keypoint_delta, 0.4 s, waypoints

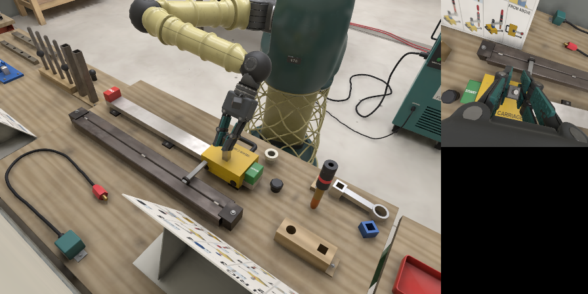R 18 600 610, -37 79 -49, -80 0 60, 19. Base. Camera 1611, 1 71 70, 100 -1 0

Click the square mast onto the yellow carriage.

R500502500493500507509500494 B500500500
